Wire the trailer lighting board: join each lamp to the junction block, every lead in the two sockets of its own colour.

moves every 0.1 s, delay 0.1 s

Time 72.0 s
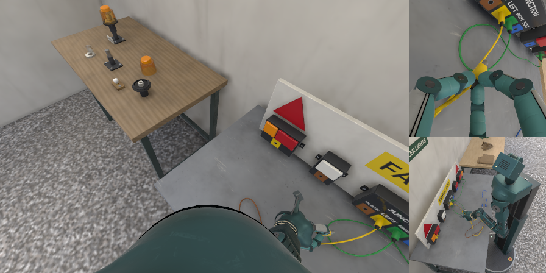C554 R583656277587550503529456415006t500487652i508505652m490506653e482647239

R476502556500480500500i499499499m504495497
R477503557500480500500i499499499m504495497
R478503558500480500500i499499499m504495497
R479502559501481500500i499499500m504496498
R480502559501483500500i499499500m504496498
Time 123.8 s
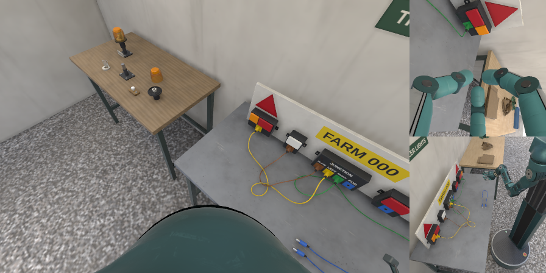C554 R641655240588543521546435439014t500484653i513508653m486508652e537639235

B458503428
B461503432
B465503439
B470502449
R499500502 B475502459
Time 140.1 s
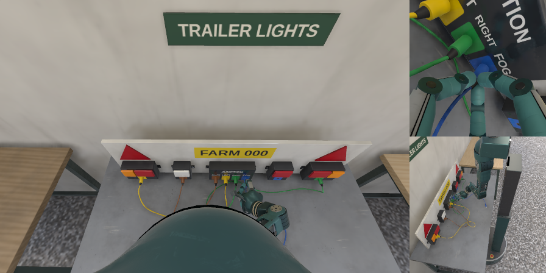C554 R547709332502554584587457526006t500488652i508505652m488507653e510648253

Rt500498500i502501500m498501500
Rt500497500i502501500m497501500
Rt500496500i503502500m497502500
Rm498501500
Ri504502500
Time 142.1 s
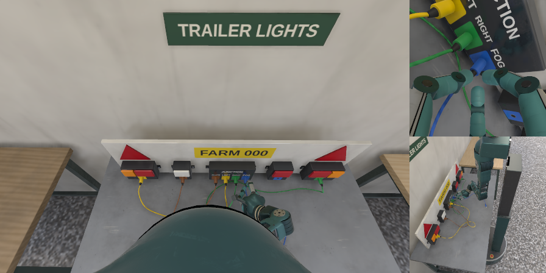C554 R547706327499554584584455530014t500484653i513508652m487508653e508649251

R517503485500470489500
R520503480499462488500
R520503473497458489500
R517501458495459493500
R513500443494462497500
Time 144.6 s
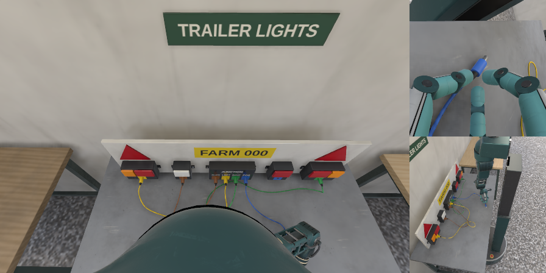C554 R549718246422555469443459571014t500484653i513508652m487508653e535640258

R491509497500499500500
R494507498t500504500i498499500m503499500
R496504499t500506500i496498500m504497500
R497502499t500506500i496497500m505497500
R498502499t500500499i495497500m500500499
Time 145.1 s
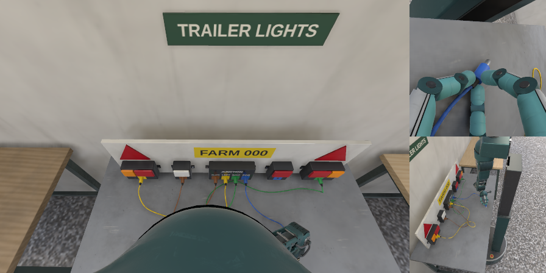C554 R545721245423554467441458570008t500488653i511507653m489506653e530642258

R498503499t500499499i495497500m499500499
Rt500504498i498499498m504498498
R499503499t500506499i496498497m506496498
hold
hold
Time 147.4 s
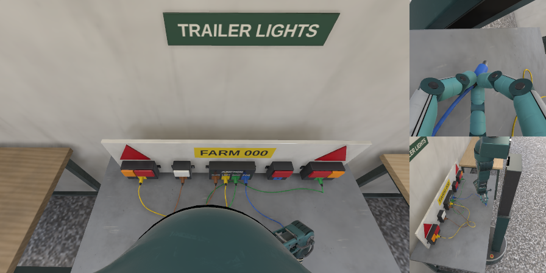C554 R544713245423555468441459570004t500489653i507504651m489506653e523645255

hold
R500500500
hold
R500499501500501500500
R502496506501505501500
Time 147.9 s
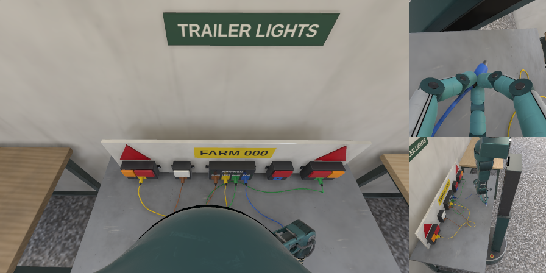C554 R544711245423555468442458570004t500489653i507504651m489506653e522645254

R506492513503511502500
R511491524504520503500
R514493534506528503500
R519496542508534503500
R521497547510538502500
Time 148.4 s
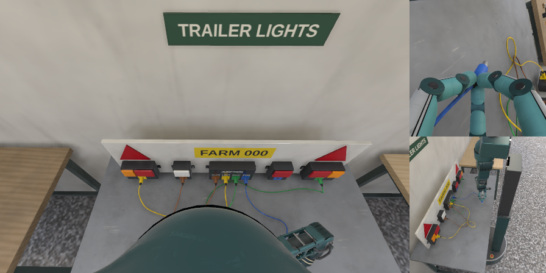C554 R548707257415552499469451581004t500489653i507504651m489506653e532642256

R523497550510540500500
R523498551510540499500
R525499551510540498500
R527499552509540496500
R529499551508540494500
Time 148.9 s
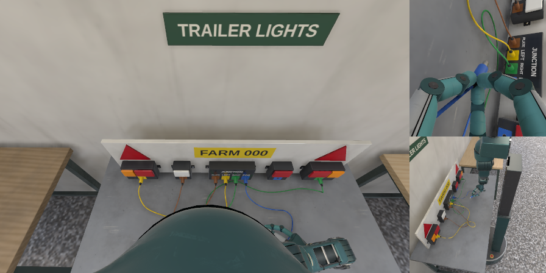C554 R561706286438547563526437573004t500489653i507504651m489506653e546635254

R529499551508540493500
R529501550507540492500
R529504550506538491500
R525508545504533492500
R520509539502526493500
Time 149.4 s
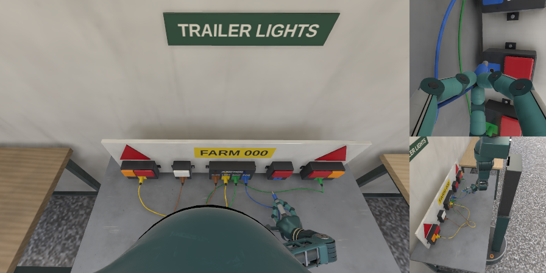C554 R580707315504542591556424532004t500489653i507504651m489506653e529643253

R514509529501518495500
R508507520501510497500
R503504510501505498500
hold
hold
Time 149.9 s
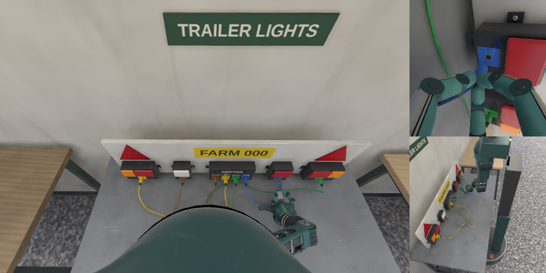C554 R585710324523540589557421521004t500489653i507504651m489506653e527644256

hold
hold
R500501503500499500500
R500501506500498501500
R501500507500498501500
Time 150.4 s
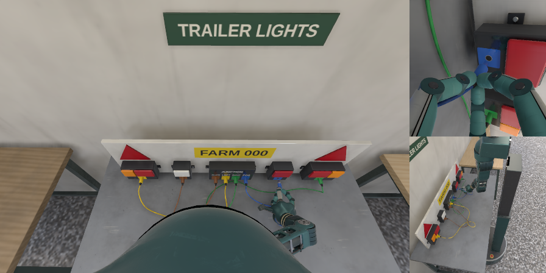C554 R585710325522539589557421521004t500489653i507504651m489506653e527644256

R501499506500498500500
R500500504
R500500504
R500500504
R500500504
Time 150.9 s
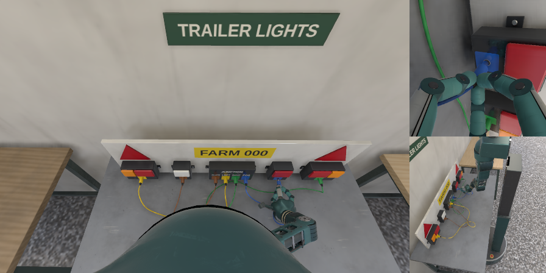C554 R585710328520540590557421522004t500489653i507504651m489506653e529643258

R500500504
R500499505
R500499506
R501500506
R501500506
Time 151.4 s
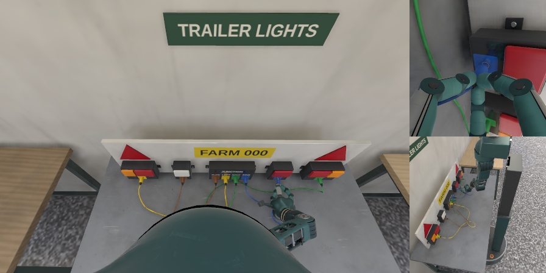C554 R585710330520540590557421522004t500489653i506504650m489506653e530642259

hold
hold
hold
R501500508
R501499512
R501499514
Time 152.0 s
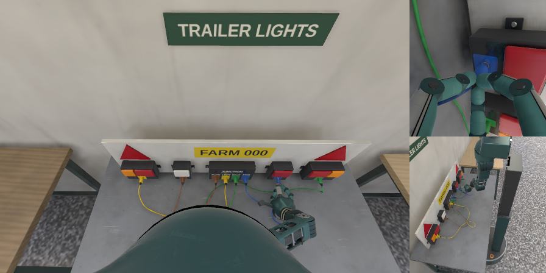C554 R585710330520540590557421522004t500489653i506503650m489506653e530642260

R500499513
R500499516
R501498518
R501498521
R501499521
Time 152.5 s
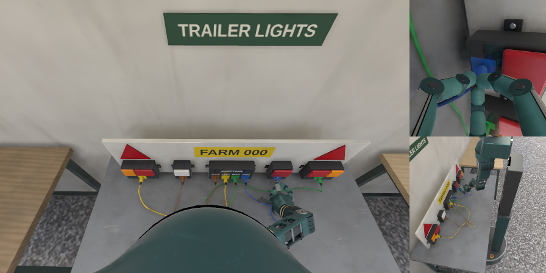C554 R585710334520540589557421522004t500489653i506503650m489507653e531641263

R500498520
R501499519
R501499516
R500499511
R500500505
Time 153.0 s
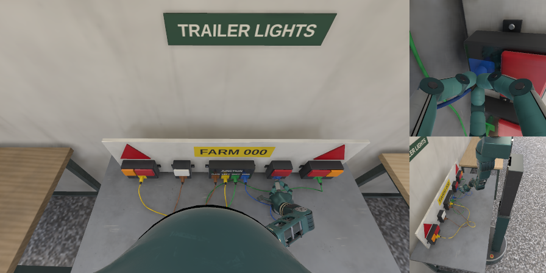C554 R585710335521541589557421523004t500490652i506503650m488507653e531641264

R500501500
R500501497
R500501496
R500501497
R500501497
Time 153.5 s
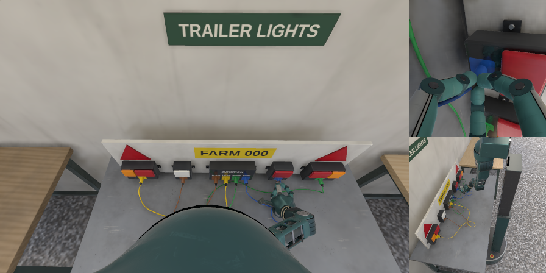C554 R585710331520539590556421522004t500489653i506504651m488507653e531642260

hold
hold
R500500500500500500500 B500500500
hold
hold
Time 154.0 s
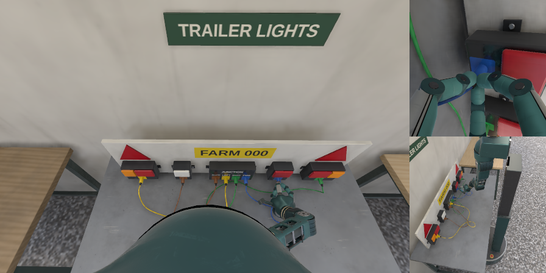C554 R585710331520539590557421522003t500490653i506504651m489506653e531642260

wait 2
Rt500502498i501501500m505497497
Rt500498499i505503501m500500498
Rt500494499i508505502m497502499
Rt500494500i508504502m496502500
Rt500495500m496502500
Rm498501500
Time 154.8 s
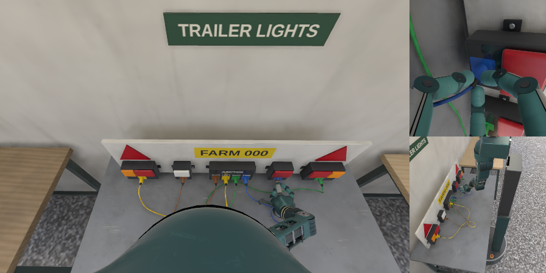C554 R585710331520539590557421522014t500484652i513507652m487508652e531642260

R500499498
R500499496
R500498495
R500495494t500501500i499499500m501499500
R500491491i497498499m503499499
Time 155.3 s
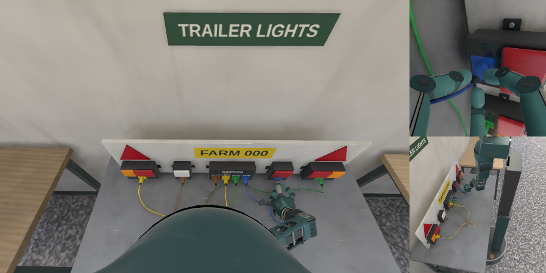C554 R585709330520539590557421522018t500482652i515509653m485509652e530642259

R500488489t500503499i495497498m504498498
R499485483t500499500i499499499m500500499
R499481476t500492500i508504500m493504500
R500477468t500486501i514508501m487508502
R500473464t500488500i514508501m488507501
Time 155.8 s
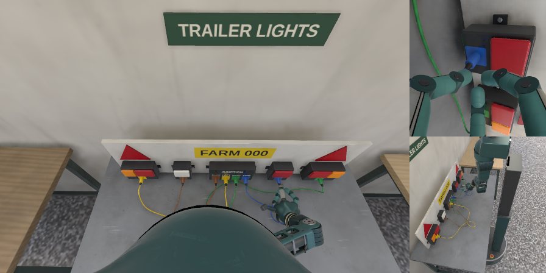C554 R585703322520540590557421523017t500481652i513508651m486508651e524645254

R500472463500500500500m492505501
R499473464t500497500
R499478469
R500483476
R500489485
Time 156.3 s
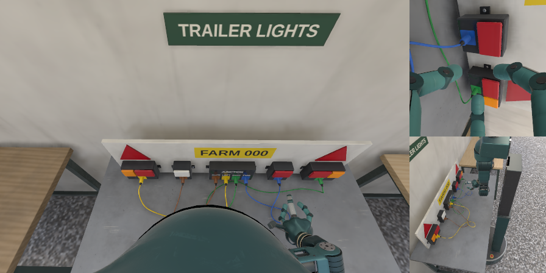C554 R585689304520540589557421523045t500469652i527516652m473515652e518647248

R500493491
R500497496
hold
R500500500
hold
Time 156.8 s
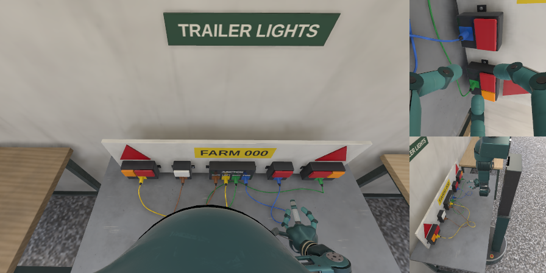C554 R585686299520540590557421523046t500469652i527516653m473515653e518647247

hold
hold
hold
hold
hold
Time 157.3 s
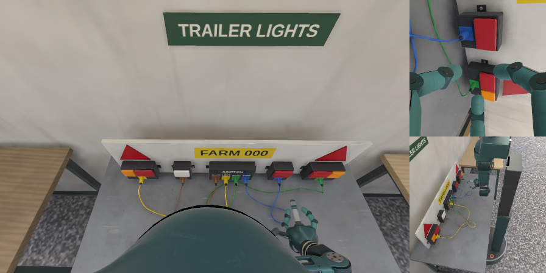C554 R585686299520540590557421523046t500469652i527516653m473515653e518647247

hold
hold
hold
hold
hold
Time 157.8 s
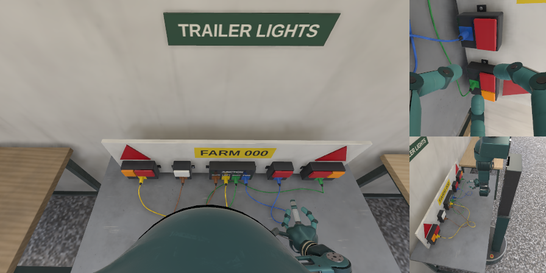C554 R585686299520540590557421523046t500469652i527516653m473515653e518647247

done
